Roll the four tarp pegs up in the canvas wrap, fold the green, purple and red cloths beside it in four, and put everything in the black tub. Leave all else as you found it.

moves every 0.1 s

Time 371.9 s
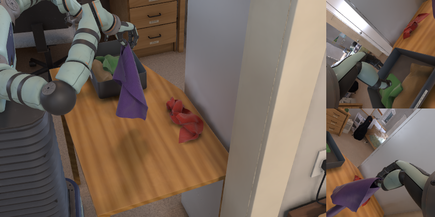C539 R475674551513598512573483566000t514536603i518545605m504544604e435662463 L436717637509600501401509489044t513489604i518432606m503432606e366686694

hold
hold
hold
hold
hold
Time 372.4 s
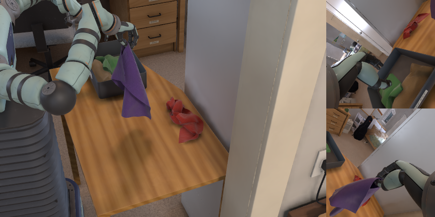C539 R475674551513598512573483566000t514536603i518545605m504544604e435662463 L436717637509600501401509489044t513489604i518432606m503432606e366686694

hold
hold
hold
hold
hold
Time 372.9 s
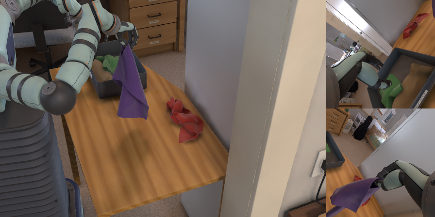C539 R475674551513598512573483566000t514536603i518545605m504544604e435662463 L436717637509600501401509489044t513489604i518432606m503432606e366686694

hold
hold
hold
hold
hold
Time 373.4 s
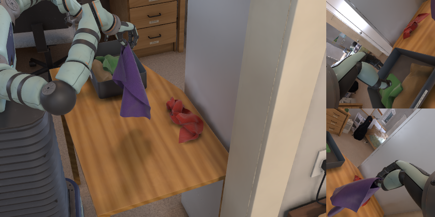C539 R475674551513598512573483566000t514536603i518545605m504544604e435662463 L436717637509600501401509489044t513489604i518432606m503432606e366686694

hold
hold
hold
hold
hold
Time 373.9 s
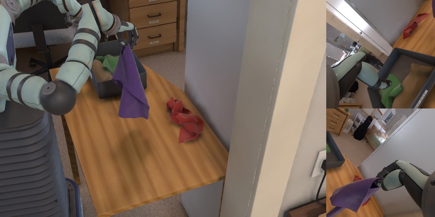C539 R475674551513598512573483566000t514536603i518545605m504544604e435662463 L436717637509600501401509489044t513489604i518432606m503432606e366686694

hold
hold
hold
hold
hold
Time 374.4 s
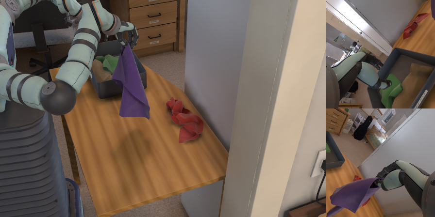C539 R475674551513598512573483566000t514536603i518545605m504544604e435662463 L436717637509600501401509489044t513489604i518432606m503432606e366686694

hold
hold
hold
hold
hold
